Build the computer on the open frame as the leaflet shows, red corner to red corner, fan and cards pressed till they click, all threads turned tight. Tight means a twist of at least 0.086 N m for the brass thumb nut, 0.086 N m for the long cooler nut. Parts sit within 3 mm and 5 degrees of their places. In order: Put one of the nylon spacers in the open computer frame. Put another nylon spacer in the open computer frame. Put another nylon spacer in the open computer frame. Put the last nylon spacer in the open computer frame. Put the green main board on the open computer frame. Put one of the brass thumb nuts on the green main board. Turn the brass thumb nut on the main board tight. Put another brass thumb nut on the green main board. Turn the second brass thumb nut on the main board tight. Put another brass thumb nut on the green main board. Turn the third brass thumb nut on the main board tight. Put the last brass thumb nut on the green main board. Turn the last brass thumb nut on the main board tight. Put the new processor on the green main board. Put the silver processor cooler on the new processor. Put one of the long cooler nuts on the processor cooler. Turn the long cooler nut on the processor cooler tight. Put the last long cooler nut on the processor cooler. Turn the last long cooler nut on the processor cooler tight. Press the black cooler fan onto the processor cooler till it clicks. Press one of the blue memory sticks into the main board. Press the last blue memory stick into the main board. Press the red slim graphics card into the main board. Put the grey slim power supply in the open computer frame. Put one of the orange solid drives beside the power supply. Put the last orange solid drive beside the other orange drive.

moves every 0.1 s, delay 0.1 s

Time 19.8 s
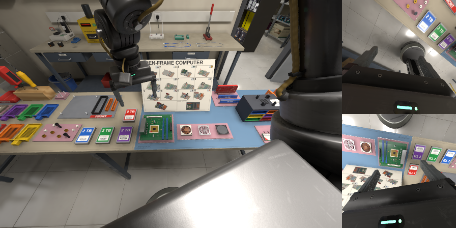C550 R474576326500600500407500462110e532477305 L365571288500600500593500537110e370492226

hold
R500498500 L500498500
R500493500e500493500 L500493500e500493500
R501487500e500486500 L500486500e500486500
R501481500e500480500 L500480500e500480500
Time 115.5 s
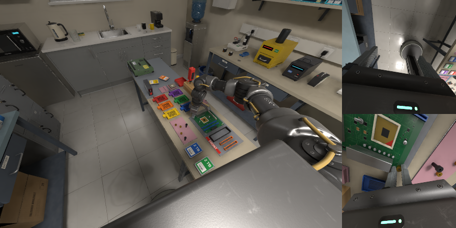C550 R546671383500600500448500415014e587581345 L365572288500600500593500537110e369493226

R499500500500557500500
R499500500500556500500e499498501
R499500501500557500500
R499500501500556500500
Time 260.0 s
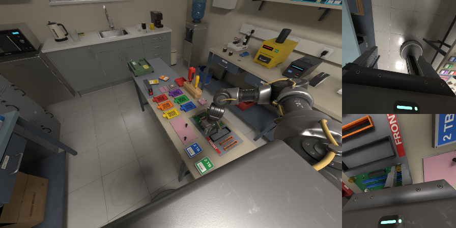C550 R564671349500600500405500468014e615574332 L365572288500600500593500537110e369493226

R500500500501533500500
hold
hold
hold
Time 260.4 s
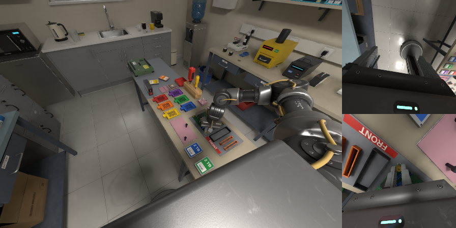C550 R564671349500600500402500518014e616575332 L365572288500600500593500537110e369493226

R500500500500477500510
R500500500500454500506
R500500500500445500500e499495502
R500500500500445500500
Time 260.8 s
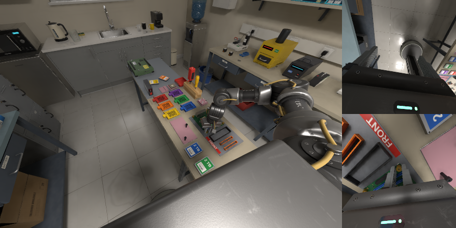C550 R564671349500600500401500484023e616575332 L365572288500600500593500537110e369493226

R500500500500444500500
R500500500500443500500
R500500500500444500500e498494503
R500500500500444500500
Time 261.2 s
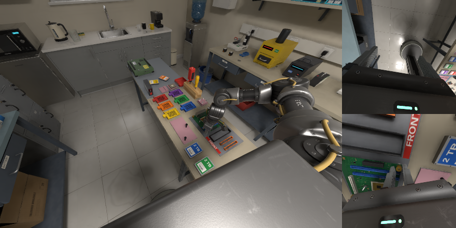C550 R564671349500600500445500417020e615573333 L365572288500600500593500537110e369493226

R500500500500443500500
R500500499500445500500
R500499500500445500500
R500499500500443500500e497494503
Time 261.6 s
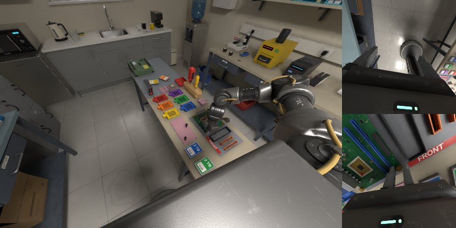C550 R564671349500600500524500403020e615571333 L365572288500600500593500537110e369493226

R500500500500443500500
R500500500500444500500
R500500500500445500500
R500500500501444500500
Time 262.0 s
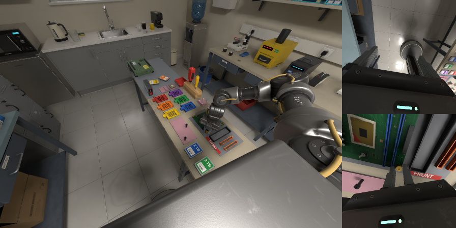C550 R564671349500600500588500452020e614570334 L365572288500600500593500537110e369493226

R501500500501444500500e497494503
R501500499500444500500
R500499500500444500500
R500500500500444500500
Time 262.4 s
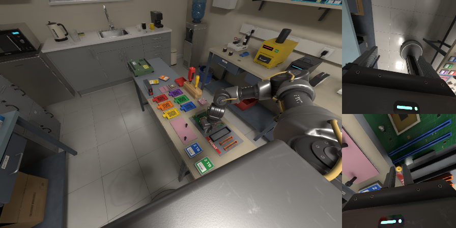C550 R564671349500600500594500533020e613567335 L365572288500600500593500537110e369493226

R500500500500444500500
R500500500500443500500e496495503
R499500500500445500500
R500500500500444500500
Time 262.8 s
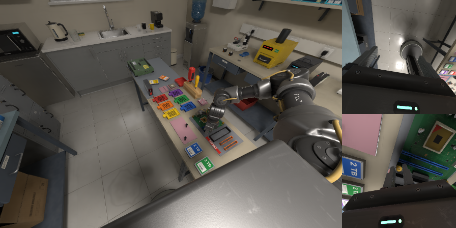C550 R564671349500600500540500592020e612566336 L365572288500600500593500537110e369493226

R500500500500444500500
R500499500500444500500e496494503
R500500500500443500500
R500500500500451500490
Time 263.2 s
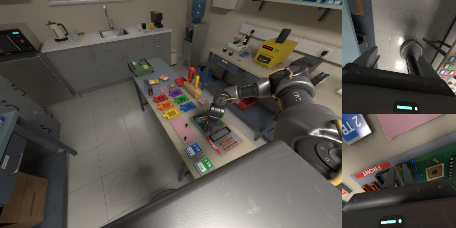C550 R564671349500600500459500591020e611564337 L365572288500600500593500537110e369493226

R500500500500491500500
R500500499499533500500
R500500500500552500500
R500500500500557500495e502501499
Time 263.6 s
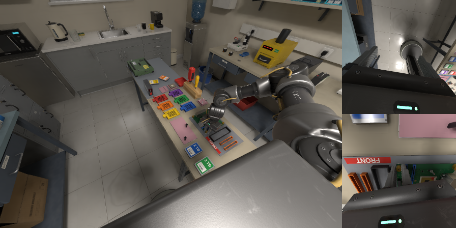C550 R564671349500600500443500582014e611564337 L365572288500600500593500537110e369493226

R500500500500557500495
R500500500500556500500
R500500500500555500500
R500500500500556500500
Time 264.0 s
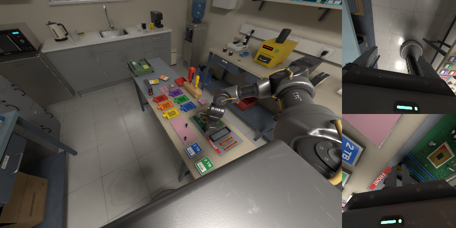C550 R564671349500600500523500597014e612565336 L365572288500600500593500537110e369493226

R500500499500557500500
R500500499500557500500e501502499
R500500499500556500500
R500500499500556500500
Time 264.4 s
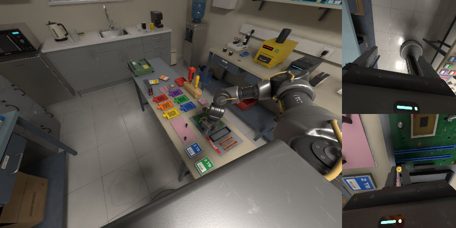C550 R564671349500600500587500549014e613567335 L365572288500600500593500537110e369493226

R500500499500556500500
R500500499500557500500
R500500499500556500500e500503499
R500500499500556500500
